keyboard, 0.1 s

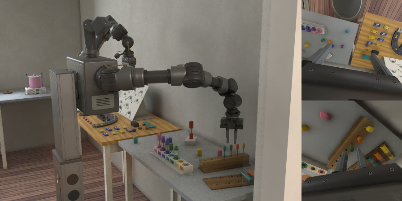R 405 597 1711, 0 100 1, 95 0 -32, 25. L -139 312 2130, 0 100 0, -45 0 90, 110. Base. Camera 734, 0 21 98, 100 2 0

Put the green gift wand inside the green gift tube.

R> f8
